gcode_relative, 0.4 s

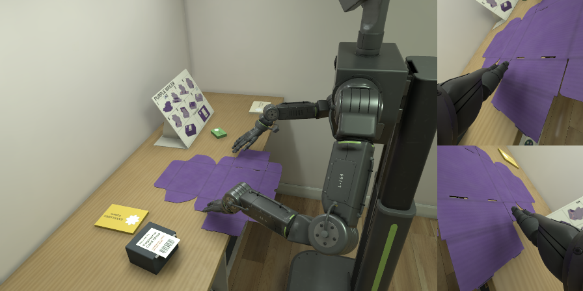R 450 -229 818, 1 1 -100, 84 55 2, 23, tips 47 87 62, 22 120 81, 4 125 91, -15 122 82, -34 103 71. L 429 229 823, -1 1 -100, -83 55 1, 25, tips 46 -87 63, 22 -120 81, 4 -128 86, -15 -119 85, -34 -103 72. Base. Camera 145 979 1629, 31 -79 -53, -94 -32 -7

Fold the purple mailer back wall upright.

T1 G91 G1 X81.0 Y-19.5 Z-25.9 A6.5 B-8.6 C7.4 S23.4
T1 M100 (middle) 0.0 2.9 -2.8
T2 G91 G1 X-63.6 Y-62.3 Z-0.6 A-0.2 B-0.4 C-7.6 S24.3
